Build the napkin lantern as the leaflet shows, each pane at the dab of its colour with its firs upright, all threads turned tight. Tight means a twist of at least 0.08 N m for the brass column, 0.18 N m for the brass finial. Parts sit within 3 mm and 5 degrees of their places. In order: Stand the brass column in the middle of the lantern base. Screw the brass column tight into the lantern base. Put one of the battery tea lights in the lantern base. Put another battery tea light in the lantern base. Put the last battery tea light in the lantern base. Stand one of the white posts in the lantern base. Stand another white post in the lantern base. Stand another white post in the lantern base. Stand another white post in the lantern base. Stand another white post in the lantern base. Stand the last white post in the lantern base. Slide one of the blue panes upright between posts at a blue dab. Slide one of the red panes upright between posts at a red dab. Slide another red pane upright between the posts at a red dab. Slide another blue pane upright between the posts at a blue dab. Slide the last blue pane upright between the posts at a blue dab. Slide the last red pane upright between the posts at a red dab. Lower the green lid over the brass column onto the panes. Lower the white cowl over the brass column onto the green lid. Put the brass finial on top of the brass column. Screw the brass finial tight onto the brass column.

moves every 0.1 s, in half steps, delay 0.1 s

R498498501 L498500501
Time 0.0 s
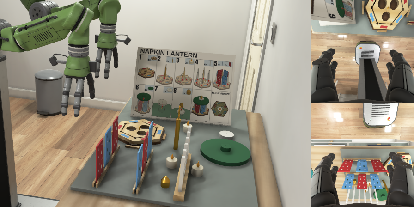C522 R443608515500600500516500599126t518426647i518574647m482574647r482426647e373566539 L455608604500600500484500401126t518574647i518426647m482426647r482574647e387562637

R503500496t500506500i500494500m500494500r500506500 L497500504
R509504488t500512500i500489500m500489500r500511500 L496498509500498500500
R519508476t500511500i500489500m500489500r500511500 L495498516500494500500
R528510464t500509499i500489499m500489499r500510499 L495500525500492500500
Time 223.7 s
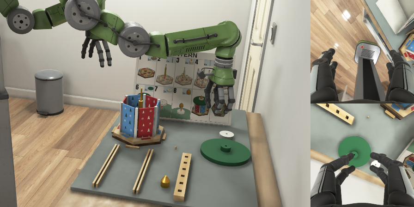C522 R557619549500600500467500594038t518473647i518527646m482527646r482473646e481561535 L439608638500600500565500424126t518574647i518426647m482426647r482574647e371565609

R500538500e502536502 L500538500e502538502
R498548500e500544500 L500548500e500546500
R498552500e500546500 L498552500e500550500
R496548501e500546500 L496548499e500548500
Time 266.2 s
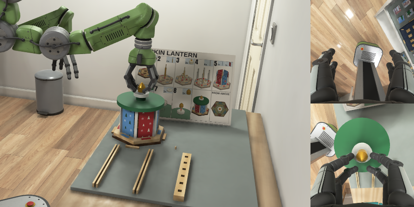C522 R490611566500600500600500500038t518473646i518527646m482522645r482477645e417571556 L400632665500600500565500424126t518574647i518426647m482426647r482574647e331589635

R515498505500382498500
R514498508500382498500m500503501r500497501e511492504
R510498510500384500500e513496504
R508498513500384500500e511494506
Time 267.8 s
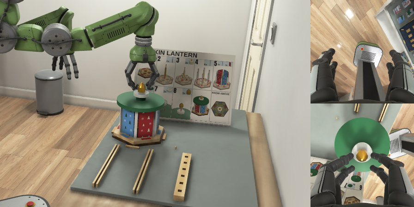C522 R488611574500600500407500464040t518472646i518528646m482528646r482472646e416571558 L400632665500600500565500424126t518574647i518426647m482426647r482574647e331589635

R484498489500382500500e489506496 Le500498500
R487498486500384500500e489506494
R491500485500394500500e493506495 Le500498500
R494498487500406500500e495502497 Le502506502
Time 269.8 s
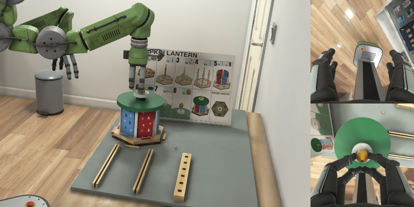C522 R486612570500600500494500400021t518482646i518519646m482506641r482493642e413572557 L400632665500600500565500424126t518574647i518426647m482426647r482574647e331589635

R503496514500594498500
R506498513500604500500e511502506
R510498512500608500500e513492506
R512496510500608500500e513492506
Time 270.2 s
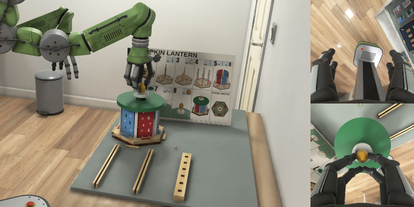C522 R487612573500600500424500435021t518482646i518519646m482506642r482494642e416575558 L400632665500600500565500424126t518574647i518426647m482426647r482574647e331589635

R512498508500610500500e513494504
R515498503500610498500e513494504
R514498501500610498500e514494501
R514498497500608500500e514494501
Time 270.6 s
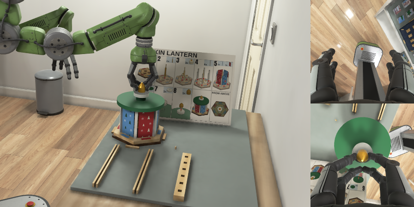C522 R490612574500600500400500501021t518482646i518519646m482506642r482494642e418574559 L400632665500600500565500424126t518574647i518426647m482426647r482574647e331589635

R513498494502608500500e514494499
R513498492500610498500e512496498
R510498488500610500500e512498498
R508498486500610500500e509498496
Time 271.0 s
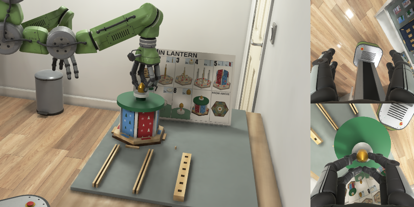C522 R494612572500600500440500580021t518482646i518519646m482506642r482494642e422573559 L400632665500600500565500424126t518574647i518426647m482426647r482574647e331589635

R505498485500610500500e505498495
R501498484500610498500e501496494
R499498484500610498500e499498494
R495498485500610500500e499504494
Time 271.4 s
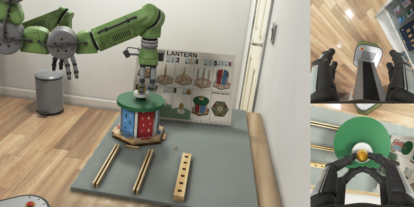C522 R495612569500600500518500598021t518482646i518519646m482506642r482494642e422572558 L400632665500600500565500424126t518574647i518426647m482426647r482574647e331589635

R491498485500608500500e497504494
R490498488500608500500e491504496
R486498488500610500500e489504494
R484498491500610500500e487506496
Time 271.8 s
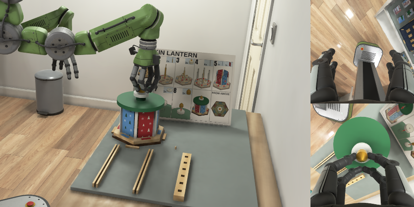C522 R493612566500600500583500555021t518481646i518518646m482506642r482494642e420573557 L400632665500600500565500424126t518574647i518426647m482426647r482574647e331589635

R482498493500610498500e485506497
R481498497500610498500e484506499
R482498501500608500500e486506499
R484498503502600500500e490506500
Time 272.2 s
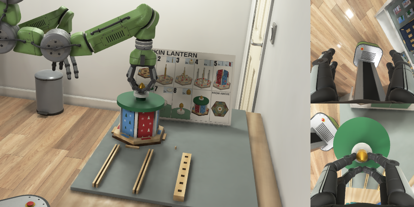C522 R489612566500600500597500477021t518481646i518518646m482506642r482494642e417575556 L400632665500600500565500424126t518574647i518426647m482426647r482574647e331589635

R487498504502588500500e494512501 Le500498500
R489498506500568500500
R493498505500546500500
R496498503500524500500
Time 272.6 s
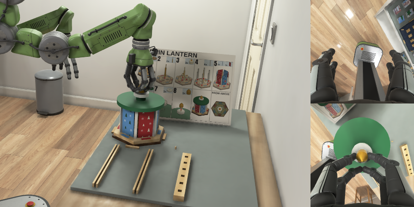C522 R487612567500600500573500432021t518481646i518518646m482506642r482494642e416577556 L400632665500600500565500424126t518574647i518426647m482426647r482574647e331589635

R498498500500508500500
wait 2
R498496498t500506498i500492497m500498499r500502499
Rt500501500i500500501m500499500r500501500
Rt500499500i500501500m500501500r500499500
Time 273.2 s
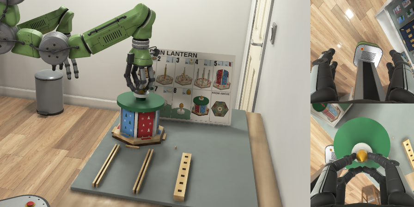C522 R487612567500600500571500429022t518481646i518519646m482507642r482493642e416577556 L400632665500600500565500424126t518574647i518426647m482426647r482574647e331589635

R498496500500496500500t500498500i500501500m500502500r500498500
R502498498500476500500t500498499i500502499m500503500r500497500
R505498495500450500500t500498499i500503499m500503500r500497500
R509498494500422500500t500492500i500508500m500514502r500486502
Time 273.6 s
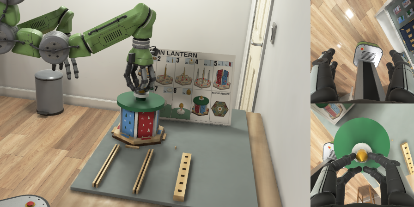C522 R488612567500600500579500439026t518478646i518521646m482509642r482491642e416576556 L400632665500600500565500424126t518574647i518426647m482426647r482574647e331589635

R511498494500400500500t500494500i500506500m500516503r500484503
R514498497500388500500t500496501i500505501m500514504r500486504
R514498499500384500500m500509502r500491502
R515498503500384498500m500505501r500495501
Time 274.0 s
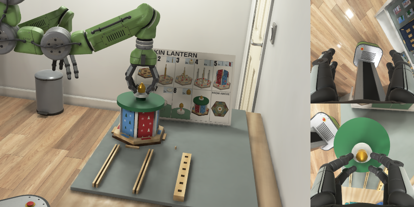C522 R491611566500600500598500520039t518472647i518528647m482525646r482475646e418571556 L400632665500600500565500424126t518574647i518426647m482426647r482574647e331589635

R514500508500382500500e511488504
R512498512500382500500e513492504
R508498513500384500500e511494504
R505498515500384500500e507496505 Le502506502
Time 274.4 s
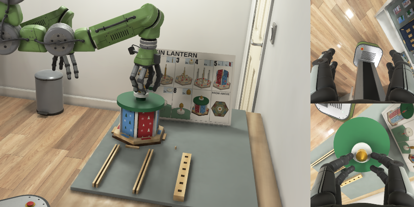C522 R494611568500600500547500588040t518472647i518528647m482528646r482472646e421569557 L400632665500600500565500424126t518574647i518426647m482426647r482574647e331588635

R501498518500382500500e505498505
R497498519500382500500e501496506
R495498517500382500500e499498504
R490498514500382500500e495502505
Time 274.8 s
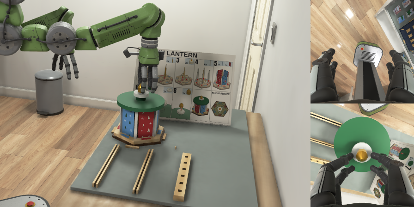C522 R494611572500600500462500593040t518472647i518528647m482528646r482472646e421568558 L400632665500600500565500424126t518574647i518426647m482426647r482574647e331589635

R486498513500382500500e492506503
R484498511500384500500e490508502
R483500507500384500500e488508500 Le502500500
R482498503500382500500
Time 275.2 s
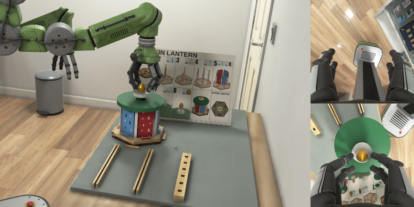C522 R492611574500600500405500530040t518472647i518528647m482528646r482472646e419570559 L400632665500600500565500424126t518574647i518426647m482426647r482574647e331589635

R480498502500382500500
R479500498500384500500
R480500493500384500500
R484498489500382500500
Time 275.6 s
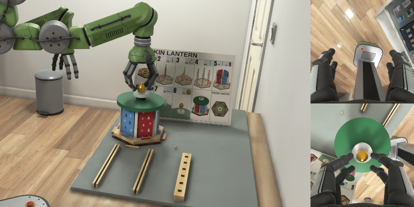C522 R488612574500600500410500456040t518472647i518528647m482528646r482472646e415568558 L400632665500600500565500424126t518574647i518426647m482426647r482574647e331589635

R487498486500384500500
R491500485500394500500
R494498487500406500500
R494498489498428500500
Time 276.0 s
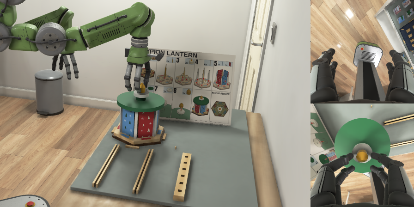C522 R486612571500600500471500404040t518472647i518528647m482528646r482472646e413570557 L400632665500600500565500424126t518574647i518426647m482426647r482574647e331589635

R497498492498448500500
R497500496500472500500
hold
R498498498
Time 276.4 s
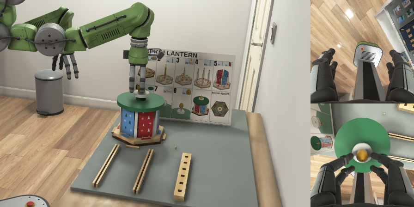C522 R486612570500600500503500400040t518472647i518528647m482528646r482472646e413570557 L400632665500600500565500424126t518574647i518426647m482426647r482574647e331589635

hold
hold
R498500500t500503500i500497500m500498501r500502501
Rt500509500i500491500m500493501r500508501
R498500500t500512500i500488500m500489500r500512500
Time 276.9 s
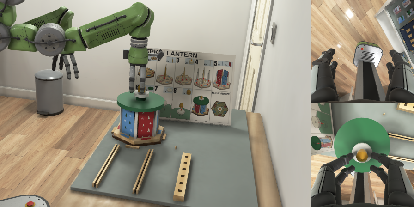C522 R486612570500600500503500400037t518474647i518527647m482527647r482473647e413570557 L400632665500600500565500424126t518574647i518426647m482426647r482574647e331589635

Rt500502499i500498499m500497499r500503499
Rt500505499i500493498m500492498r500508498
Rt500508497i500487495m500488496r500512496
Rt500512496i500482494m500484494r500516494
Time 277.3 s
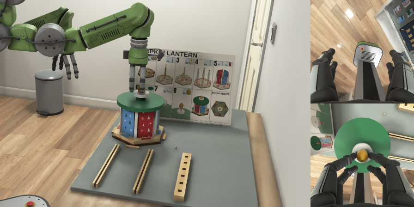C522 R486612570500600500503500400024t518480646i518521646m482520646r482481646e413570557 L400632665500600500565500424126t518574647i518426647m482426647r482574647e331589635

R498498500500504500500m500488496
R498498502500524500500t500512496i500483494m500493498r500507497
R499498508500550500500r500504499
R500498512500578500500
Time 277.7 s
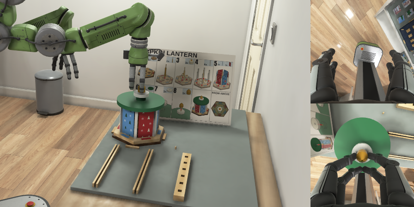C522 R486612570500600500491500400021t518482646i518518646m482507642r482494642e413571557 L400632665500600500565500424126t518574647i518426647m482426647r482574647e331589635

R503498514500600500500
R506498513500612500500
R510498512500616500500e518510507 Le500498500
R514498510500616498500e513498506
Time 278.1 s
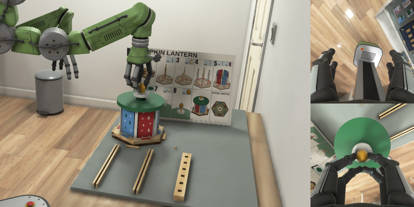C522 R487612573500600500425500434021t518482646i518519646m482507642r482494642e417575559 L400632665500600500565500424126t518574647i518426647m482426647r482574647e331589635

R513498506500616498500e513492504
R514498501500618500500e513492504
R516500499502618500500e514492501
R515498495500616500500e514494499
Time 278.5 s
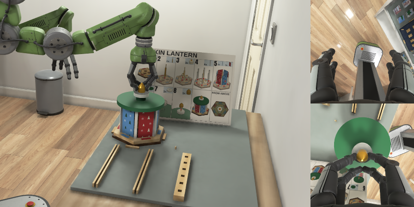C522 R491612574500600500401500514021t518482646i518519646m482507642r482494642e420573559 L400632665500600500565500424126t518574647i518426647m482426647r482574647e331589635

R513498492500616500500e512494500
R510500488500618498500e508496497
R508498486500618498500e506498497
R505498485500618500500e505500495
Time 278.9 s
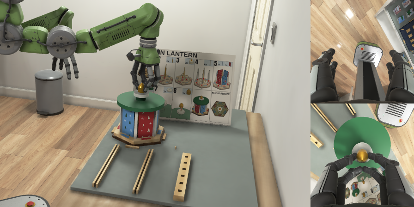C522 R494612572500600500447500585020t518482646i518519646m482507642r482494642e421572559 L400632665500600500565500424126t518574647i518426647m482426647r482574647e331589635

R501500484502616500500e503502493
R497500482500616500500e497502494
R493498483500618500500e495504495
R491498485500618500500e491506496
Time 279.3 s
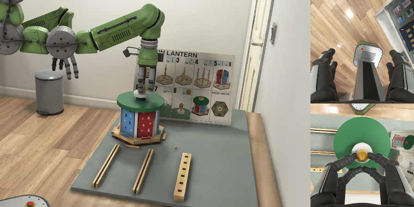C522 R494612569500600500531500595020t518482646i518519646m482507642r482494642e421572557 L400632665500600500565500424126t518574647i518426647m482426647r482574647e331589635

R487498486500616500500e489504496
R484498489500616500500e485506497
R482500493500618498500e485508497
R481500495500618500500e484508499
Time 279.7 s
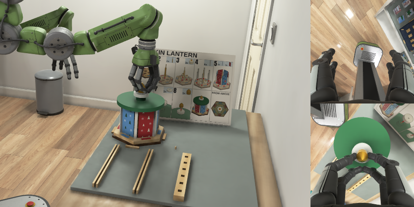C522 R492612566500600500588500547020t518482647i518519646m482507642r482494642e419573556 L400632665500600500565500424126t518574647i518426647m482426647r482574647e331589635

R482498499500616500500e486506499
R484500503500606500500e490510500 Le500498500
R485500505500592500500
R489498504500572500500
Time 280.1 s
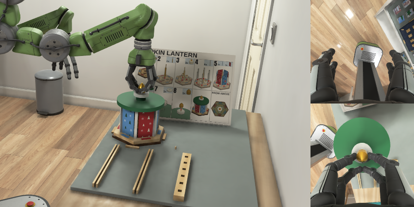C522 R488612566500600500591500458020t518482647i518518646m482507642r482494642e416576556 L400632665500600500565500424126t518574647i518426647m482426647r482574647e331589635

R492500503500550500500
R494500503500526500500
R496498501500508500500
hold
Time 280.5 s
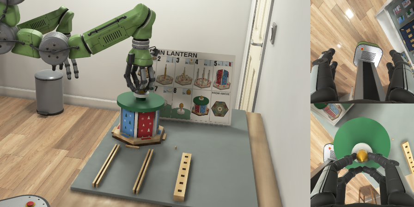C522 R487612567500600500573500432020t518482647i518519646m482507642r482494642e416577556 L400632665500600500565500424126t518574647i518426647m482426647r482574647e331589635

hold
Rt500506498i500491497m500498499r500502499
R498496498t500501500i500500501m500499500r500501500
Rt500499500i500501500m500501500r500499500
R498498498500496500500t500498500i500501500m500502500r500498500
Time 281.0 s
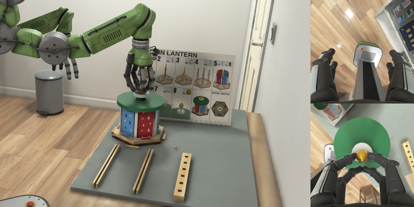C522 R487612567500600500573500432023t518480647i518520647m482507643r482493643e416577556 L400632665500600500565500424126t518574647i518426647m482426647r482574647e331589635

R502498498500478500500t500498499i500502499m500503500r500497500
R505498495500454500500t500498499i500502499m500503500r500497500
R507498495500426500500t500493500i500508500m500513502r500486502
R511498494500406500500m500516503r500484503
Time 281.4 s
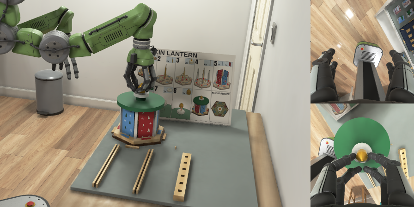C522 R488612566500600500591500460030t518477646i518523646m482512643r482488643e417575556 L400632665500600500565500424126t518574647i518426647m482426647r482574647e331589635

R514498497500396500500i500505500m500515503r500485503e508478499
R514498501500394500500i500502500r500491502e506476501 Le502506502
R515498503500392498500m500505501r500495501e509484502
R513500506500392500500e511494502
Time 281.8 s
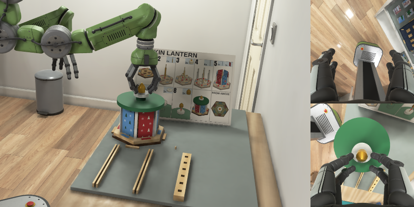C522 R492612566500600500593500537039t518472647i518528646m482527646r482473646e418571556 L400632665500600500565500424126t518574647i518426647m482426647r482574647e331589635

R512498510500392500500e513494504
R508498513500390500500e511498504
R504498513500390500500
R503498516500390500500
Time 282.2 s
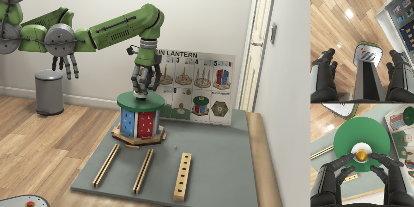C522 R494612568500600500537500593039t518472647i518528646m482528646r482472646e421569557 L400632665500600500565500424126t518574647i518426647m482426647r482574647e331589635

R501498516500390500500e503494506
R497498517500392500500e501502506
R493498516500392500500e497502505
R490498514500390500500e494502503
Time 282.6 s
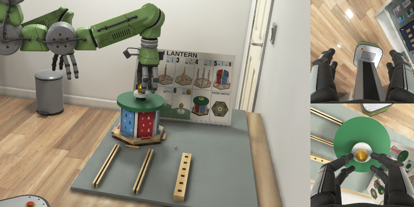C522 R494612572500600500467500595039t518472647i518528646m482528646r482472646e421569558 L400632665500600500565500424126t518574647i518426647m482426647r482574647e331590635

R486498513500390500500e492506503
R484498511500392500500e492510501
R483498507500392500500e490510502 Le502500500
R482500503500390500500e490508500 Le500496500
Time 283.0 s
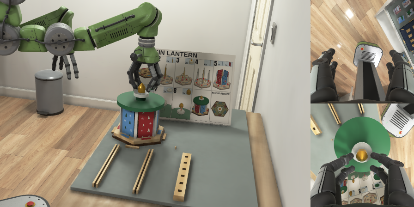C522 R491612574500600500405500532039t518472647i518528646m482528646r482472646e419570559 L400632665500600500565500424126t518574647i518426647m482426647r482574647e331590635

R482498501500390500500e487508498 Le500494500
R481498497500390500500e487506498
R482500493500390500500e487504496
R484500491500392500500e489506496 Le500498500
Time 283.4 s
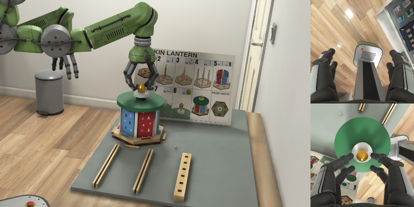C522 R488612574500600500412500452039t518472647i518528646m482528646r482472646e416572558 L400632665500600500565500424126t518574647i518426647m482426647r482574647e331589635

R486498488500390500500e491504496
R487498486500392500500e491502496
R491498485498402500500e495504497 Le500498500
R494500487498414500500e497502496
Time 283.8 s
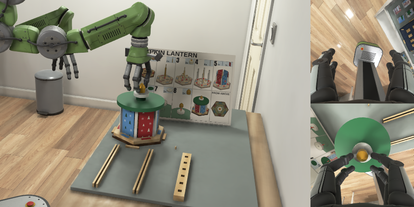C522 R486612572500600500464500407039t518472647i518528646m482528646r482472646e414572558 L400632665500600500565500424126t518574647i518426647m482426647r482574647e331589635

R498500490500432500500e500500498
R499500492500452500500e500500498
R497498496500474500500
hold
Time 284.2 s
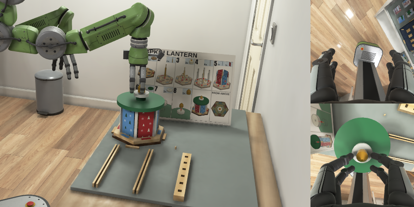C522 R486612570500600500509500400039t518472647i518528646m482528646r482472646e413573557 L400632665500600500565500424126t518574647i518426647m482426647r482574647e331588635

hold
hold
R498500500t500506500i500495500m500495500r500505500
R498502498t500512500i500489500m500490500r500510500
Rt500512500i500488500m500489500r500511500
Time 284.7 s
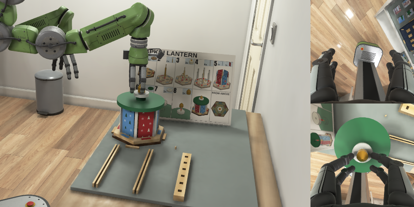C522 R486612570500600500510500400030t518478647i518524646m482524646r482476646e413573557 L400632665500600500565500424126t518574647i518426647m482426647r482574647e331588635

Rt500506500i500495500m500496500r500504500
Rt500500499i500501500m500496500r500504500
Rt500505498i500495498m500497499r500503499
Rt500510497i500488496m500491497r500509497
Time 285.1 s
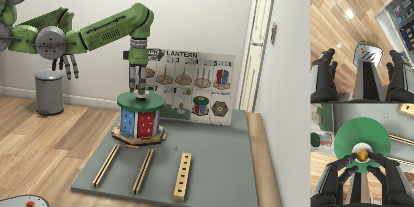C522 R486612570500600500509500400023t518481647i518521647m482517646r482483646e413573557 L400632665500600500565500424126t518574647i518426647m482426647r482574647e331588635

R498500500500504500500t500514495i500482493m500486494r500514494
R498498502500524500500i500482493m500487495r500513495
R499498506500546500500m500492497r500508497
R502498510500574500500m500497499r500503499
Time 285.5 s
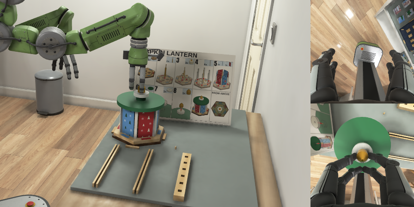C522 R486612571500600500492500400020t518483647i518519646m482506642r482494642e414574557 L400632665500600500565500424126t518574647i518426647m482426647r482574647e331588635

R503498514500594500500m500497499r500503499
R506498513500604500500e511506506
R508498511500608498500e509496504
R510498510500610498500e509494504
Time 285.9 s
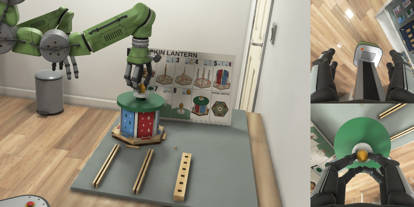C522 R487612573500600500426500432020t518483647i518519646m482507642r482493642e416575558 L400632665500600500565500424126t518574647i518426647m482426647r482574647e331588635

R512498508500610500500e513494504
R513498504502610500500e515490503 Le502508502
R514498499502610500500e511490502
R514498497500612500500e513492502
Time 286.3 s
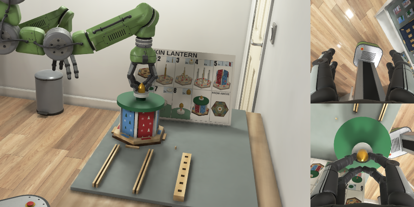C522 R490612574500600500400500497020t518483647i518519646m482507642r482493642e418574559 L400632665500600500565500424126t518574647i518426647m482426647r482574647e331589635

R513498496500612500500e513494502
R511498492500610500500e512496500
R510498488500610500500e508496499
R508498486500610498500e508498497
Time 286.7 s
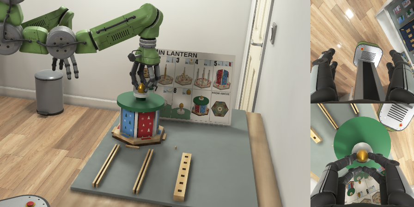C522 R493612573500600500430500572020t518483647i518519646m482507642r482493642e421572559 L400632665500600500565500424126t518574647i518426647m482426647r482574647e331589635

R503498485500610498500e503502495
R499498484500610500500e501502496
R497500484500610500500e501500496
R495500485500610500500e495500495
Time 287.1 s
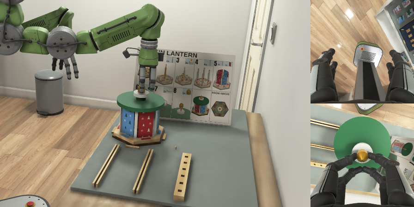C522 R495612570500600500505500600020t518483647i518519646m482507642r482493642e422572558 L400632665500600500565500424126t518574647i518426647m482426647r482574647e331589635

R491498485500612500500e493502495
R488498488502610500500e491504496
R486498490500610500500e489508496
R484498493500610500500e487508496
